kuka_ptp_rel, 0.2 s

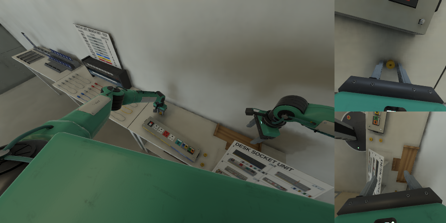R joints 101 69 -118 126 -97 74 -36, 446 -334 341, 0 0 -100, 100 5 0, 79. L joints 62 19 -106 48 86 -53 16, 664 213 18, 0 -1 -100, 31 95 -1, 40. Torso joints 877. Base. Head 14 55. Camera 127 16 857, 55 14 -82, 24 -97 0

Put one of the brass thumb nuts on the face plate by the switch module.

L: PTP_REL {A1 -0.25, A2 -0.27, A3 0.13, A4 -0.63, A5 0.08, A6 0.08, A7 -0.37}
